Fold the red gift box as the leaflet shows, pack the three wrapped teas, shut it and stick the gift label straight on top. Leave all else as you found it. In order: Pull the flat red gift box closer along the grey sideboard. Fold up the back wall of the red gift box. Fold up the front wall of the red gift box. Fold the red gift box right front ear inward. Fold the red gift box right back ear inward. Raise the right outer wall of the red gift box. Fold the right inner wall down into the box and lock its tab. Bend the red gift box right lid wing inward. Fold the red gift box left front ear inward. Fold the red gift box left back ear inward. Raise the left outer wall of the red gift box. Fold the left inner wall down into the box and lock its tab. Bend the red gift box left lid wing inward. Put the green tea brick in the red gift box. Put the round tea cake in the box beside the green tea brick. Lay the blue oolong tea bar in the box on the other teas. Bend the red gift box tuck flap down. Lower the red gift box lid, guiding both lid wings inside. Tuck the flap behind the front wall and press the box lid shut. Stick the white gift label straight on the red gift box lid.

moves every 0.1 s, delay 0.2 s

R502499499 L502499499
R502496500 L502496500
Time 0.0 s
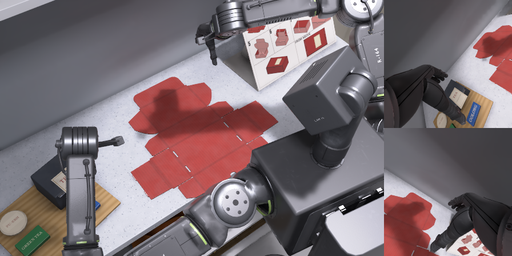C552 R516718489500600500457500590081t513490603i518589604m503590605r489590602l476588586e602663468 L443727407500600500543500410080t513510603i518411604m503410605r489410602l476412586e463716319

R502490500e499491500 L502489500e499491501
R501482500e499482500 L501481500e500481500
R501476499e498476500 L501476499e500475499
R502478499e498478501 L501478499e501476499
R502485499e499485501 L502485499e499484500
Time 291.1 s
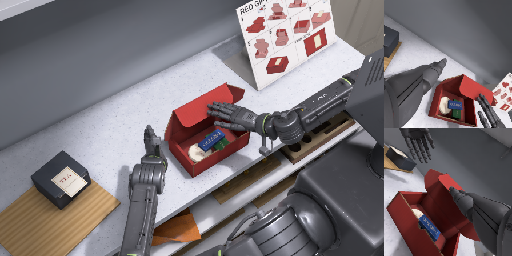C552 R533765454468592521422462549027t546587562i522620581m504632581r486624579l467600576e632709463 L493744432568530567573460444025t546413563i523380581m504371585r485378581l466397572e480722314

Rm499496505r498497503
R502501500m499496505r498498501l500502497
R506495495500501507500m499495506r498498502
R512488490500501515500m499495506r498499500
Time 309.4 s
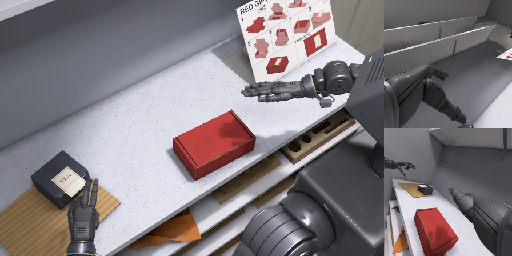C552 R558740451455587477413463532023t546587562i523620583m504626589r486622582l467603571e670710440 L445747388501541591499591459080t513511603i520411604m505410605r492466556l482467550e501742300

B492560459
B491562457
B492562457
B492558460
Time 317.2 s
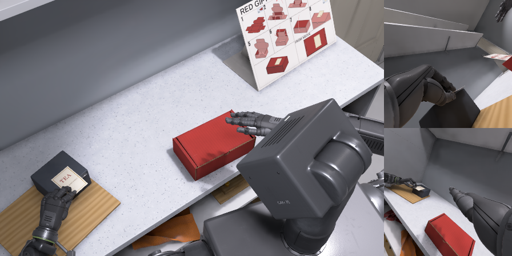C552 R543740424452587489423464552023t546587562i522621581m504625590r486622582l467603571e652710390 L423773407523540589490591461000t513470604i520460605m506456605r492466555l482467550e457746315

Rm500499500 Lt502489496r500500498l501500498
Rm500502497 Lr500500498
Rm500503496 L501496500i498506498r500500498l500500498
L501490502t501491497r500500498l500500498
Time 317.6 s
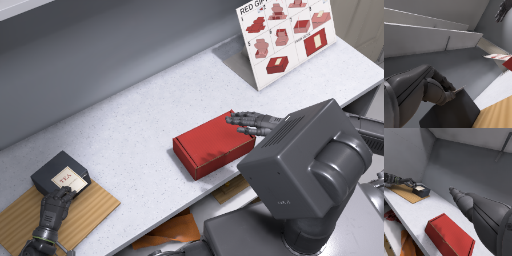C552 R543740424452587489423464552023t546587562i522621581m504625591r486622582l467603571e652710390 L423773406523540589490592461000t513467604i520458605m505457605r492466552l483467547e457745315

L502483503
L502477504r500500498l500500498
L502469503e501501488
L502463501e500500486
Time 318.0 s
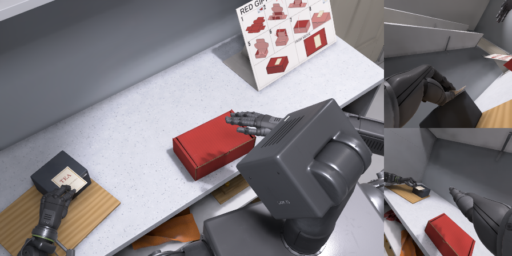C552 R543740424452587489423464552024t546587562i522621581m504626589r486622582l467603571e652710390 L423770407523541588490591461000t513468604i520460605m505458605r492467550l482467545e457746313

L501457500i499504498r500499499l500499499
L500455499
L500464499
hold
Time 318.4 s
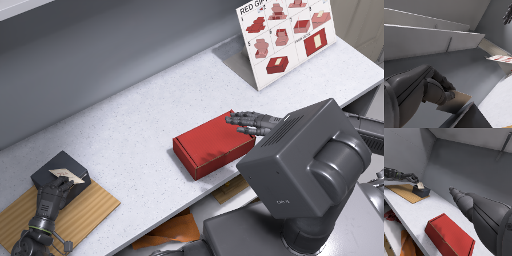C552 R543740425452587489423464552024t546587562i522621581m504626589r486622582l467603571e652710390 L424758408523541588490591460000t513468604i520459605m505458605r492466549l482467544e457745307

Rm500499500 L501491499r499499499l500499500
Rm500503496
hold
hold
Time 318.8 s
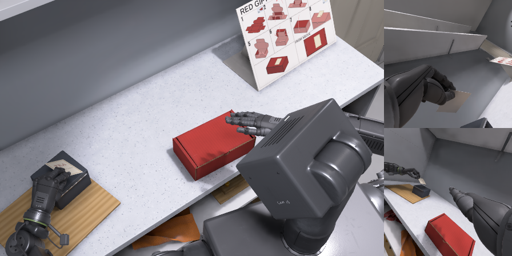C552 R543740424452587489423464552023t546587562i522621581m504625591r486622582l467603571e652710390 L424751408523541588490591461000t513467604i520459605m505458605r492465548l482466543e456744305

R504506506502497499500m500503496 L520499507501503502500
R509512514503495498500 L540499515501505504500
R512518520504493497500m500499500 L557499522501507505500
R514519523505492497500m500503497 L563499525502507505500
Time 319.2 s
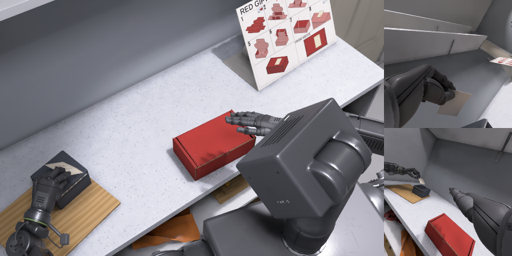C552 R543741425452587489422464551024t546587562i522621581m504626589r486622582l467603571e652709390 L426751409524540588489591461000t513467604i520459605m505458605r491465548l482465543e457745306

R513520523505491496500 L565499525502508505500e519511511
R513520523505491496500 L564499525502508505500
R512520523505491496500m500500499 L564498525502508506500
R512520523505492496500m500500499 L564498525502508506500
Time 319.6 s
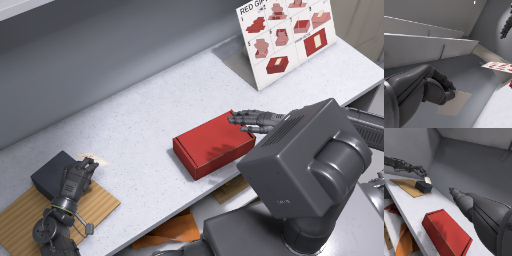C552 R548747433457589489416464541025t546587562i522621581m504628588r486622582l467603571e650710392 L446751417529541587480591464000t513467604i520459605m505458605r491465548l482465543e463748308

R512519523506492496500 L564499525502508506500
R512519523506492496500m500499500 L564499525502508505500
R512519523506491496500m500503496 L564499525502508505500e517506523
R512519524505491496500 L564499524501508505500e518505525
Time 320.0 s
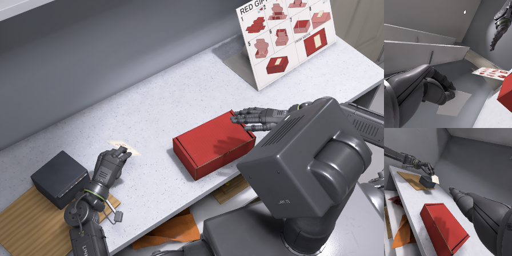C552 R552754441461592490411466531024t546587562i522621581m504626590r486622582l467603571e646714394 L467751426533541585471590468000t513467604i520459605m505458605r491465548l482465543e467751314

R512519524505491496500 L564498524501508505500
R511519524505492496500 L564498524501508505500
R511519524506492496500 L564498525502508505500
R511519524506492496500 L563498525502507506500e510496532
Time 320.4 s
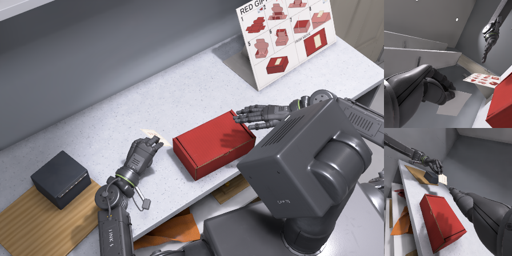C552 R556760449466594492407468520024t546587562i522621581m504626589r486622582l467603571e641718396 L488751435538542582464589472000t513467604i520459605m505458605r491465548l482465543e473752322

R510519524505491496500 L563499525502508506500e504493534
R510518524505491496500 L563499524501507506500e505491536
R510519524505491495500 L562500524501508506500
R510518524506492495500m500499500 L560504523501507505500
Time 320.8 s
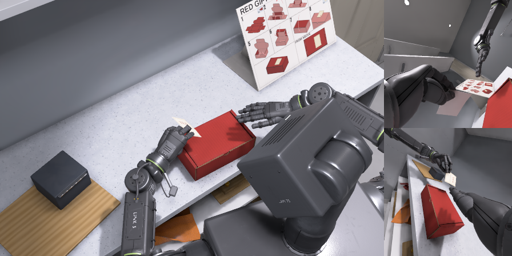C552 R559767457470595494405471509024t546587562i522621581m504626589r486622582l467603571e634721400 L509751443542543580456587477000t513467604i520459605m505458605r491465548l482465543e476751332

R510518524506492495500m500503496 L548520518501506504500
R509517523505492496500m500503496 L533535512501504503500
R506512516504494497500 L517534505
hold
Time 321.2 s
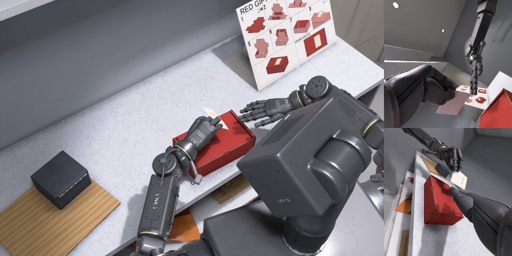C552 R563773466475597497403475498023t546587562i522621581m504625590r486622582l467603571e625721405 L527754451546544577450584481000t513467604i520459605m505458605r491465548l482465543e484749342

hold
hold
hold
hold
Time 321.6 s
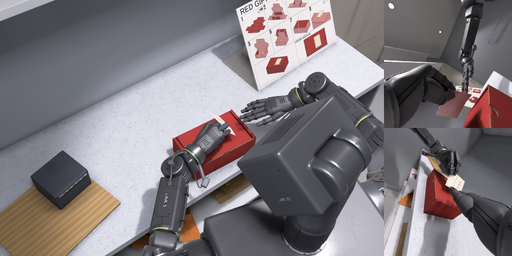C552 R564776469477597498403477494024t546587562i522621581m504626589r486622582l467603571e622721407 L530761452546544577449584483000t513467604i520459605m505458605r491465548l482465543e488749343

hold
hold
R498499499 L498499499
L498499499
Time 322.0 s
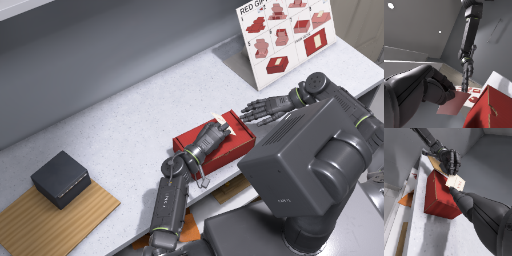C552 R564776469477597499403477494024t546587562i522621581m504626589r486622582l467603571e622721407 L530761452546544577449584482000t513467604i520459605m505458605r491465548l482465543e487749344

Lt502490496r500499499l500500499
hold
hold
R495501494 L499508499
R491503490m500499500 L500516499
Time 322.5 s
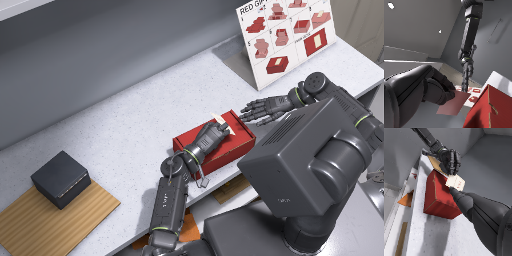C552 R564776469477597499403477494024t546587562i522621581m504626589r486622582l467603571e621721407 L530761452546544577449584482000t513467604i520459605m505458605r491464547l481465542e487748344

R488505487m500503496 L500520499
R487506487 L499519498
R487507487 L497516497
R486507486m500503496 L495514496e498498504
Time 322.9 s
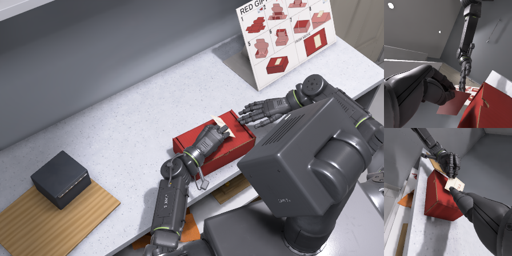C552 R561777467478597499403478494023t546587562i522621581m504625590r486622582l467603571e622722406 L530766452546544577449584482000t513467603i520459605m505458605r491464547l481465542e490748345

R486507486 L494512495e496498503
R487507487m500499500 L493512495e496499502
R489509489m500503497 L495508496
R492511492
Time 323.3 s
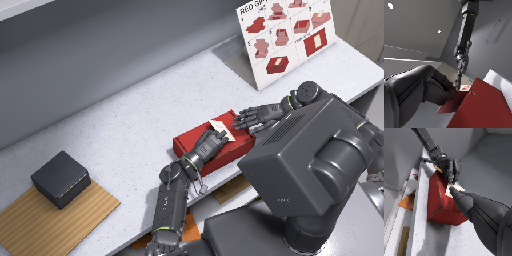C552 R557780463478597499403478494024t546587562i522621581m504626589r486622582l467603571e622724404 L529771452546544577449584482000t513467603i520459605m505458605r491464547l481465542e489748345

R495512495
R498512497m500500499
R499510499m500500499
R500509499
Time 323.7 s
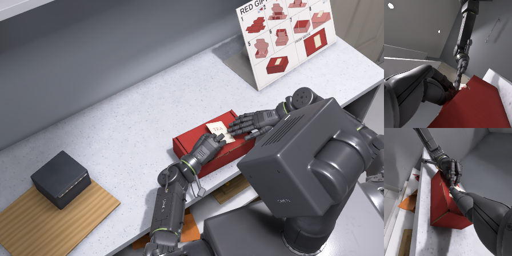C552 R555784461477597499403477494025t546587562i522621581m504628587r486622582l467603571e621726403 L528773451546544577449584482000t513467603i520459605m505458605r491464547l481465542e489748345

R500507499m500501498
Rm499500499
Rm499499500
Rm499497503
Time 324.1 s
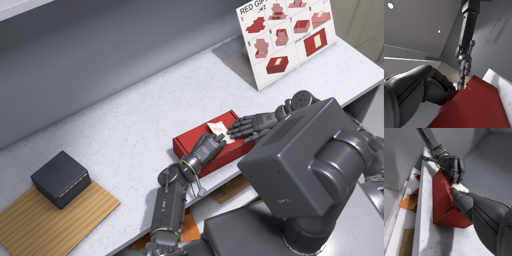C552 R555786461477597499403476494026t546587562i522621581m504630585r486622582l467603571e620727403 L528773451546544577449584482000t513467603i520459605m505458605r491464547l481465542e489748346

Rm499499500r499499501
Rm499496503
Rm499498500
Rm499496503
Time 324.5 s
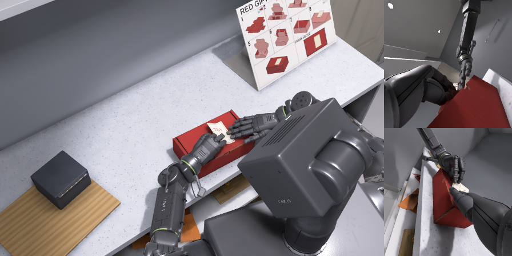C552 R555786461476597499403476494026t546587562i522621581m504630584r485622581l467603571e620727403 L528773451546544577449584482000t513467603i520459605m505458605r491464547l481465542e489748346

R499501499500499498500m499497501 L499499498500499500500
R499500500500497498500i500499500m499498500r500499502 L500499498500498500500
R499500501500496499500 L500499497500496500500
R499500502500495499500m499497502 L501499497500495500500
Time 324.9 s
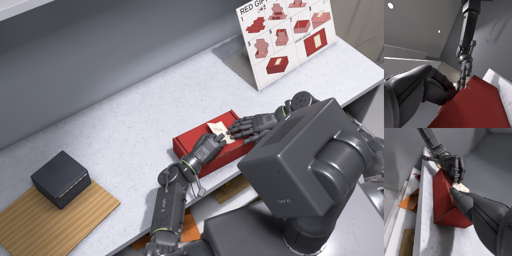C552 R555787461476597499403476493026t546587562i522621581m504630582r485623581l467603571e619727403 L528773451546545577449584482000t513467603i520459605m505458605r491464547l481465542e489748345

R499500502500495499500i501499501m499497503r500498502 L501499497500495500500e501503493
R498500502500495498500i501500499m499497504r500497503 L501499497501495500500e500503493
R498500501500496498500i501499500 L501499497500496500500
R499501500i501500498m500498504r500499501 L500500497500497500500
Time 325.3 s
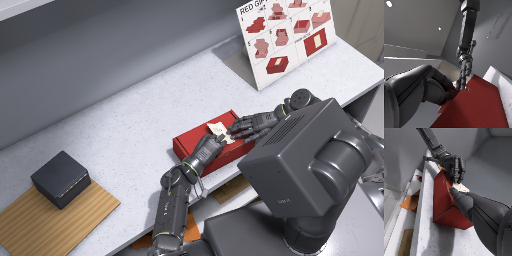C552 R554786462476597497404476487025t546587562i522620582m503629583r485622582l467603571e616727405 L528773451541545579450584479000t513467603i520459605m505458605r491464547l481465542e490749343

hold
Ri500501498m500497504r501499501
Ri500500497m500497504
Ri500501497
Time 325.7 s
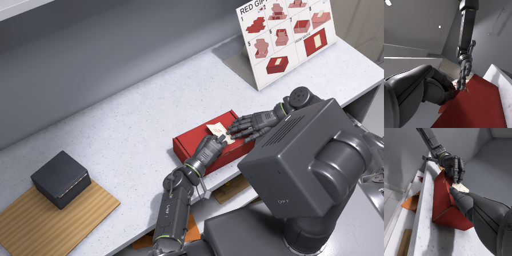C552 R554786462476597497404476486025t546587562i523620582m503629584r485622582l467603571e615726406 L528773450539545580450584478000t513467603i520459605m505458605r491464547l481465542e490750341

Ri500501496m500497505 Lt501493498i498504499m500504498
Ri500500499 Lt500498499i499501499m500501499
Ri500500501 L499499499t500501500i500499500m500499500
Ri500501501 Lt500501500i501498500m500498500
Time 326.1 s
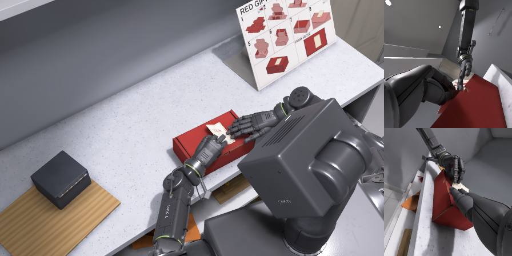C552 R554786462476597497404476486026t546587562i523621579m504630584r485622582l467603571e615726406 L528773450539545580450584478000t513467604i520458605m505458605r491464547l481465542e490750341

Ri500500501m500495506 Lt500501500i502494501m500497500
Ri500499502 Lt500502500i501494501m500497500
Lt500506500i502490499m500493500r500501501l500500501
Rm500494506 Lt500511500i501486500m500490500l500501503
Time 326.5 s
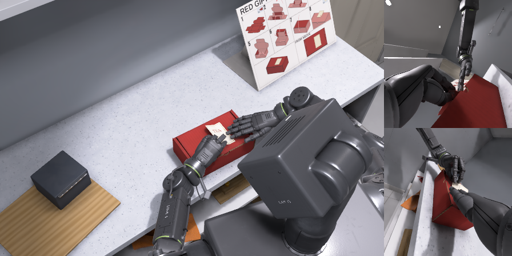C552 R554786462476597497404476486026t546587562i523621580m504630585r485622582l467603571e615726406 L528773450539545580450584478001t513470604i520458606m505455605r491464547l481465542e490750341

Rm500494507 Lt500512500i500488500r500502505l501501505
Rm500494506 Lt499510500i499493500r500501504l501501503
Rm500495505 Lt499509501m500498501
Rm500492508r500499501 Lr500500502l501501502
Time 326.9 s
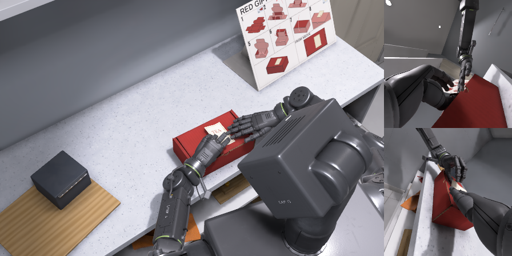C552 R554786462476597497404476486026t546587562i523621581m504630585r485621582l467603571e615726406 L528772450539545580450584478020t513478603i521444606m505446605r491466551l482466546e490750341

Rm500495504 Lt499508501
Lt500508501r500500502l500501502
Rm500496503r500501500 Lr500500502
Rm500496503 Lt499509502l500500501
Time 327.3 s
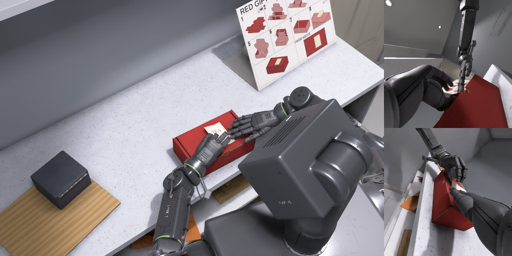C552 R554786462476597497404475486025t546587562i523621581m504629586r485621583l467603571e615726406 L529772450539544580450584478021t513479603i520444605m505445606r492466553l482467548e490750341

Rm500496503 Lr500500502
Rm500496502r500500499 Ll500500501
Rr500500499 Lt499509501
Rm500496501r500501499 Lt499510501
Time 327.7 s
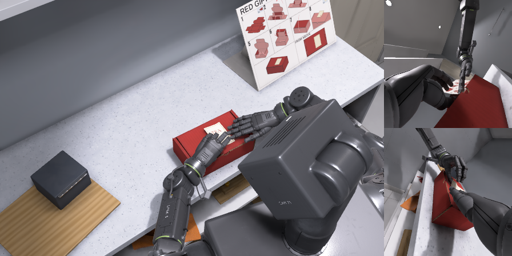C552 R554786462476597497404476486025t546587562i523621581m503629585r485622582l467603571e615726406 L529772450539545580450584478021t513479604i520444605m505445606r492466555l482468549e490750341

Rm501496502r500500501
Ri500500499
Rm501496504 L498501498
Ri499500500r500497503 L494499495
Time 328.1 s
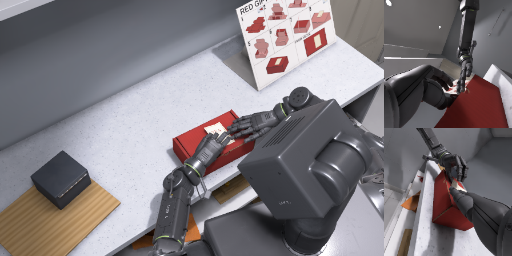C552 R554786462477597497404476485025t546587562i523621581m503629583r485623581l467603571e614726406 L528772450540545580450584478021t513479605i520444605m505445606r492466555l482468550e490750341

Rm501496505 L491499491t499511501
Rr500497502 L488499487t499510500
Ri500499501m499496506r500499500 L487498484
Rm499496506r500499501 L485494484t500508500
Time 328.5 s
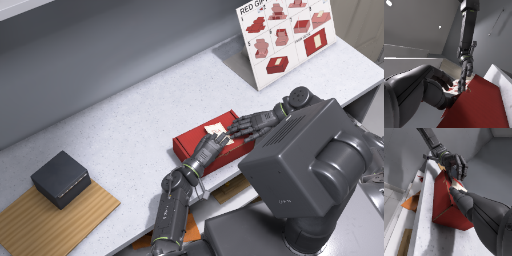C552 R554786462477597497404476485025t546587562i522621581m505629583r485622581l467603571e615726406 L527772448539545580450584478024t512481605i520444605m505445606r492466555l482468550e488751339

Rr500500501 L485487484500499499500t501507500
Rm499494507r500500501 L484476485499498499500t501504501
Rm499495506r500498502 L485468483496494497500t501500500
Rr500499501 L488464479491487494500t501497500
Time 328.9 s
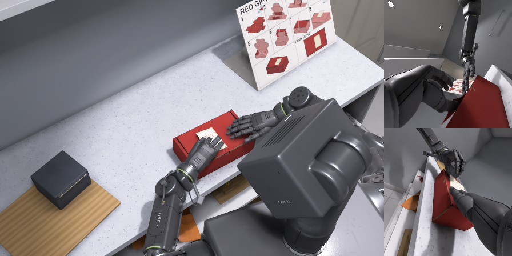C552 R554786462476597497404476485025t546587562i522621581m504629584r485623581l467603571e615726406 L522768444539545580451584477031t512489605i520444605m505445606r492466555l482468550e483752333

R498498500m499495506r500498501 L491463475487481491500t501495500
R496490502500501498500 L493462473485477489500t501495500
R491486507500504498500m498495506r500499502 L493462472484475488500t500495500
R482489513500507499500 L492463471484475488500t500495500
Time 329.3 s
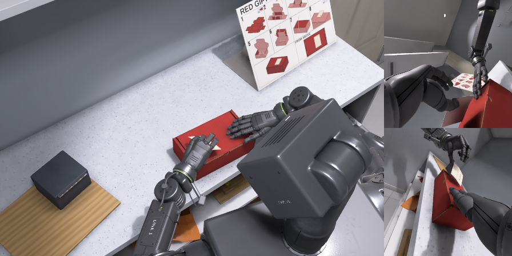C552 R554786463476597497404476485025t546587562i522620581m505628587r485621582l467603571e615726406 L518757437528553580463583459027t513484605i520444605m505445606r492466555l482468550e470751324

R478499515500508499500m499501499r500501500 L492470474485478489500
R482510510m501503496r500500499 L495482481489485493500t500497499
R489511504m501504496
R493500498e497498502 L499497496
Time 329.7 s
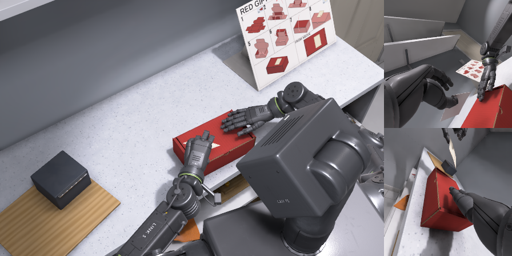C552 R548784467478597498403477492024t546587562i522620581m503626588r485622583l467603571e610725408 L516747429516563576486578439022t513480605i520444605m505445606r492466555l482468550e457744324

R490490493m500499500e506497500
R482490488m500500499e506499498
R478498486500500500500r500500499e500503497 Lt499500500
R483509488m500502497 Lt499501500
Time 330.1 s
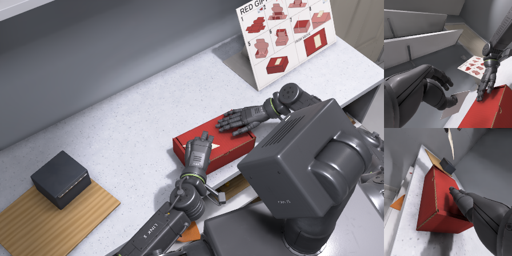C552 R545784466478597499403478493024t546587562i522620581m504628587r485620585l467603571e610725408 L516746428515564575488577437021t513479604i520444605m505445606r492466555l482468550e457744324

R492511491r500500499
R500500492r500503496
R506492486m500501499r500503496
R512491477m501500499
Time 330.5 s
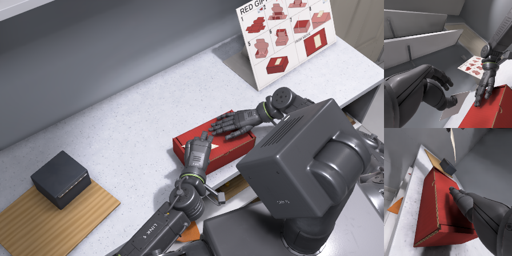C552 R541785463476597499403476494025t546587562i522620581m503629586r484620584l467603571e610727407 L516746428515564575488577437022t512480604i520444605m505445606r492466555l482468550e457744324

R515497473500500499500m501500499
R513508478m500500499r500502497 Lt500501501
R509510487m500501499r500500499
R510497494500502500500 L500500499
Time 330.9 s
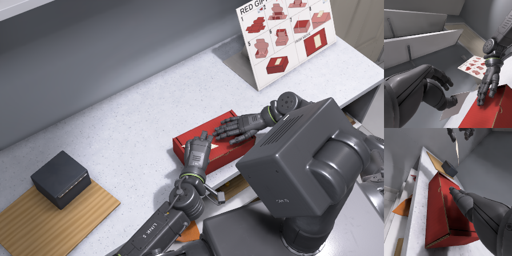C552 R545784456477597499403477494025t546587562i522620581m504628586r485620584l467603571e619728403 L516746428515564575488577437023t512480604i520444605m505445606r492466555l482468550e456744324

R518481495500505501500r500502498
R533471492500509501500
R547468489500512502500 Lt501499500
R555468486500514503500r500502497
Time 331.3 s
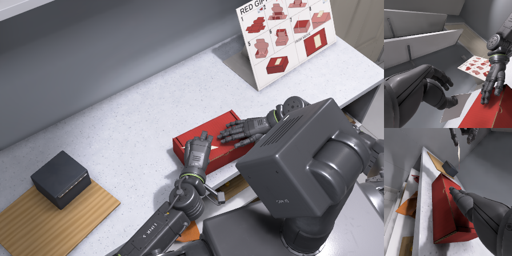C552 R550781455477597500403477498025t546587562i522620581m503629585r485621584l467603571e627726400 L515747428515564575488577437023t512481605i520444605m505445606r492466555l482468550e457744324

R557468486500515503500r500502497e559468472 Lt501499499
R557468486500516503500e556462471
R549472488500514503500r500502498e546461475
R533481491e529473483
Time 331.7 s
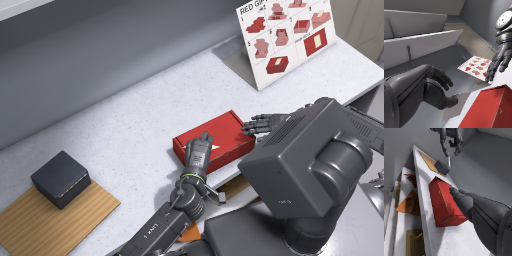C552 R568771451474597505405474514025t546587562i522620581m503629585r485621583l467603571e646717391 L516746428515564575488577437022t513479604i520444605m505445606r492466555l482468550e457744324

Lt500501500
Rr500502498 Lt499501500
hold
hold
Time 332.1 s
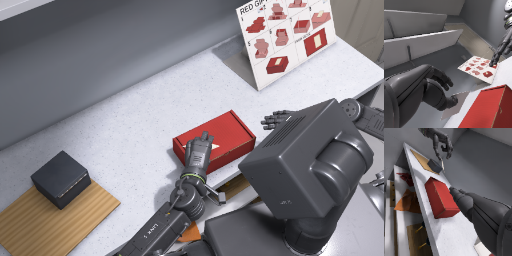C552 R577766449473596507406472521025t546587562i522620581m503629585r485623581l467603571e654710387 L516747428515564575488577437023t513480604i520444605m505445606r492466555l482468550e457744324

hold
hold
L500499498t500500501
R500500498500501500500 L500499497
